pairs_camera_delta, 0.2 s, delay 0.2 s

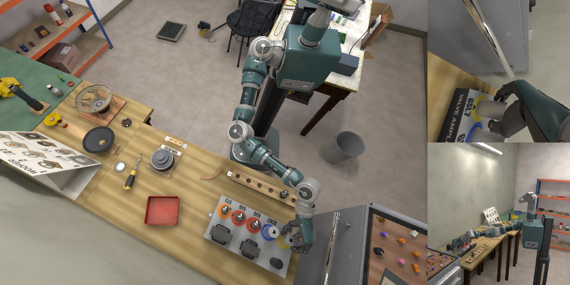R 284 365 715, -52 68 52, 58 73 -37, 41, tips 15 16 124, 25 71 125, 6 72 125, -10 42 56, -22 41 52. Base. Camera 891, 1 -44 -90

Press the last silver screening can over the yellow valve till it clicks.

position x=-9 y=-40 z=-38 rotation rx=+0.1 ry=+0.0 rz=+0.0 grip=+21 thumb thumb_x=+0 thumb_y=-9 thumb_z=+0 index index_x=-1 index_y=+16 index_z=+0 middle middle_x=+0 middle_y=+15 middle_z=+0 ring ring_x=+0 ring_y=-2 ring_z=+6 little little_x=+1 little_y=-3 little_z=+6
